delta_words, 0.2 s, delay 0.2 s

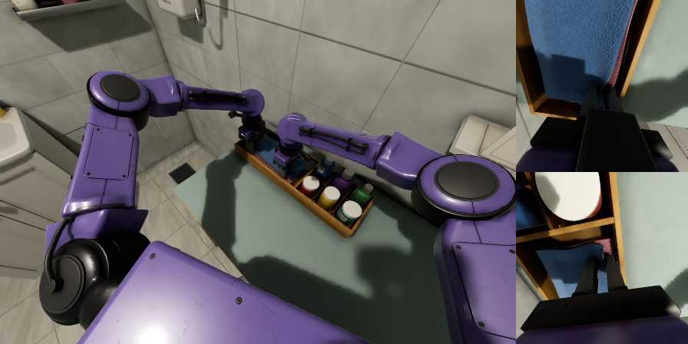R 100 537 391, 2 100 1, -70 2 -71, 20. L -19 537 511, 2 100 1, -70 2 -71, 20. Base. Head 22 54. Camera 1390, 0 81 59, 100 0 0

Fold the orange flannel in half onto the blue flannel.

R right 1 up 27 near 2 tipnear 1 L left 1 up 27 near 1 tipnear 1 B500500500
